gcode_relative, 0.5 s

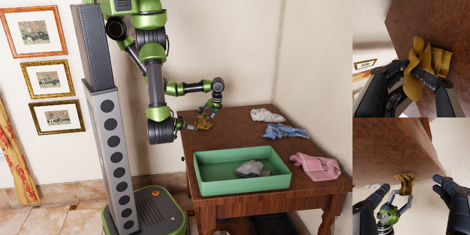R 319 -64 824, 69 46 -56, -55 84 0, 89, tips 0 -54 145, 12 52 147, -12 53 146. L 464 -1 836, -32 60 -73, 34 -64 -68, 0, tips 0 6 141, 12 -10 145, -12 -10 145. Base. Camera -327 -1252 1542, 39 81 -43, 89 -46 -5

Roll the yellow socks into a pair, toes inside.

T1 G91 G1 X0.0 Y0.0 Z0.0 A0.0 B0.0 C0.0 S89.1
T2 G91 G1 X11.1 Y-18.5 Z-6.9 A8.3 B4.3 C1.1 S0.0
